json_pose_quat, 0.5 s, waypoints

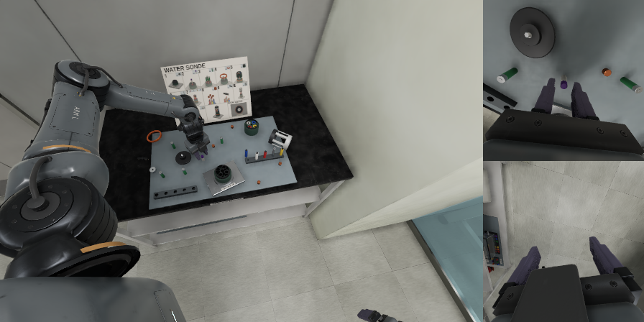R 454 -300 837, 0 0 -100, 0 -100 0, 94. L 333 569 843, 1 0 -100, 99 12 1, 32. Base. Head 55 59. Camera 199 55 1622, 29 42 -86, 82 -58 0
{"right": {"position": [0.454, -0.300, 0.837], "rotation": [0.000, -1.000, 0.000, 0.000], "gripper": 0.094}, "left": {"position": [0.333, 0.569, 0.843], "rotation": [0.002, 0.663, 0.748, 0.002], "gripper": 0.032}, "base": [0.000, 0.000, 0.000], "head": [0.954, 1.037]}

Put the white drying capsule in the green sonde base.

{"right": {"position": [0.454, -0.300, 0.838]}, "left": {"position": [0.334, 0.569, 0.832], "rotation": [0.003, 0.663, 0.748, 0.001]}}
